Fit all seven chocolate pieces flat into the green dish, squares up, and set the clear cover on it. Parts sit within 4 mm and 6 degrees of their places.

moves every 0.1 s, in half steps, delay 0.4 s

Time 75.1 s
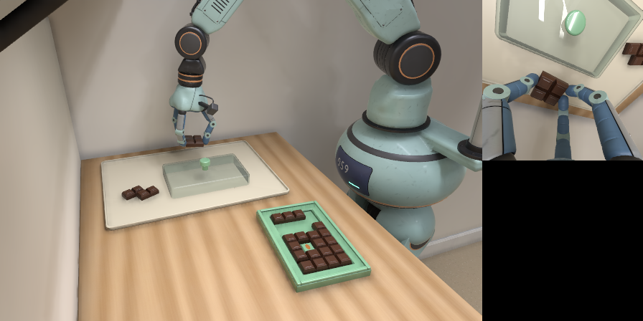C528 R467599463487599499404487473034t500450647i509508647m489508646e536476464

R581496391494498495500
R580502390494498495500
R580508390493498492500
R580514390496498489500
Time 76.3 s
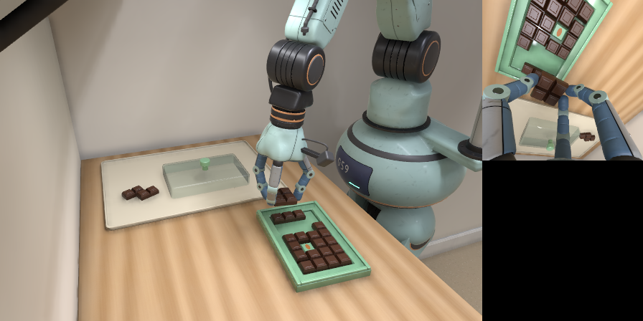C528 R517600396493600496405492471034t500450647i509508647m489508646e559468435

hold
hold
hold
R500502500500498500500
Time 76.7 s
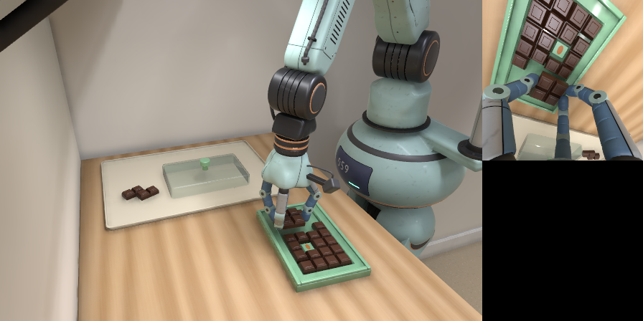C528 R520608392496600499404496471034t500450647i509508647m489508646e555474429

R500506503
R500510503500498500500
R500510503
R502510501
R500510500
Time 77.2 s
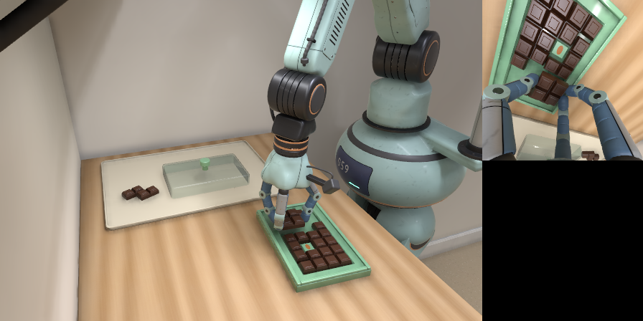C528 R520609392496600498405496470034t500450647i509508647m489508646e555474428

R500510500
R500508500
R500506500
R500504500
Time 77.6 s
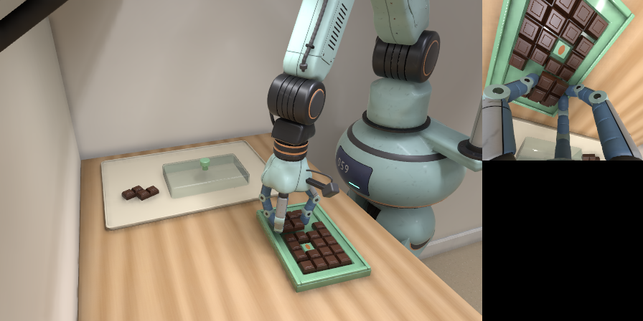C528 R520611392497600498405496470034t500450647i509508647m489508646e554475428

hold
R501502498
hold
R501500496
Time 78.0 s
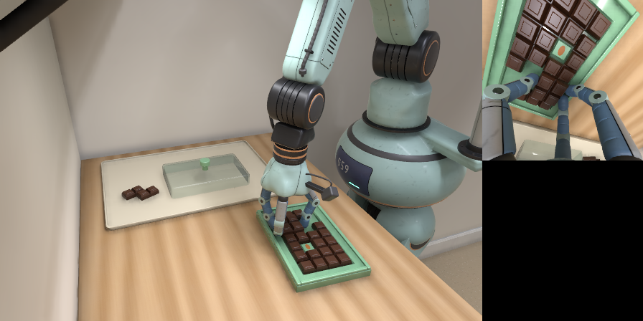C528 R520613392497600498405496470034t500450647i509508647m489508646e553476427

hold
hold
hold
hold
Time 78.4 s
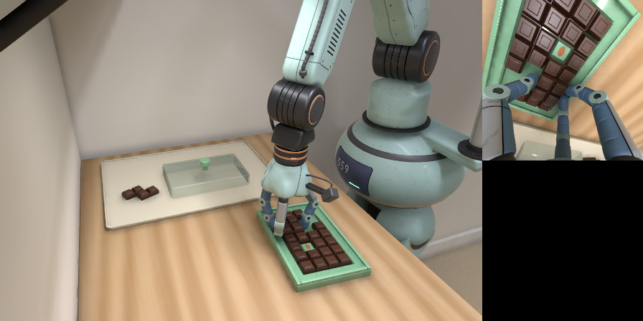C528 R520613392497600498405496470034t500450647i509508647m489508646e553476426

R500500503
hold
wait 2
Rt500488499i504502500m496502500
hold
